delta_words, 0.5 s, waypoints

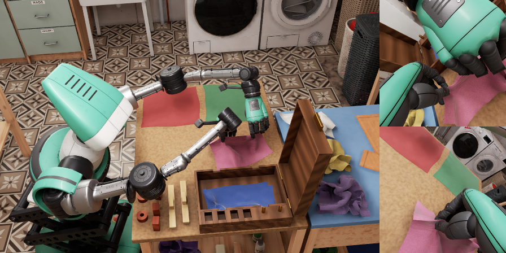R 81 1092 1055, 3 100 1, -4 0 100, 0, tips 16 41 125, 21 52 126, 3 49 125, -13 47 122, -28 49 109. L 199 1078 1071, 16 99 0, -4 1 100, 0, tips 20 -54 122, 21 -66 125, 5 -41 122, -13 -50 122, -28 -52 110. Base. Camera 1171, -3 70 72, 100 4 0

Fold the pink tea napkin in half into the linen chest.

R left 12 up 35 near 8 tipright 1t504534482i498478490m501493496r500500500l500500500 L left 8 up 28 near 14 tipright 3 open 1t499476486i499515496m500503498r500500500l500500500 B500500500
